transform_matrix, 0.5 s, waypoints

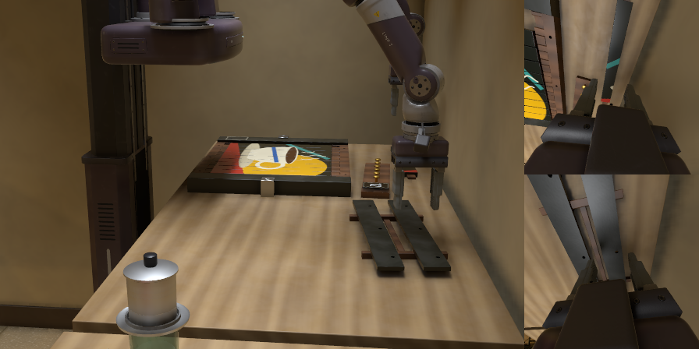R 537 -345 72, 0 0 -100, 100 9 0, 59. L 571 235 145, -1 1 -100, 100 4 -1, 51. Base. Camera 377 -1567 456, -10 96 -26, 99 11 0
right matrix: -0.093 0.996 -0.003 0.537 0.996 0.093 -0.001 -0.345 -0.001 -0.003 -1.000 0.072; gripper: 0.059
left matrix: -0.041 0.999 -0.005 0.571 0.999 0.041 0.006 0.235 0.007 -0.005 -1.000 0.145; gripper: 0.051
base: 0.000 0.000 0.000

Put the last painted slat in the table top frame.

right matrix: -0.093 0.996 -0.002 0.533 0.996 0.093 -0.001 -0.344 -0.001 -0.002 -1.000 0.074
left matrix: -0.041 0.999 0.000 0.571 0.999 0.041 -0.001 0.235 -0.001 0.000 -1.000 0.068
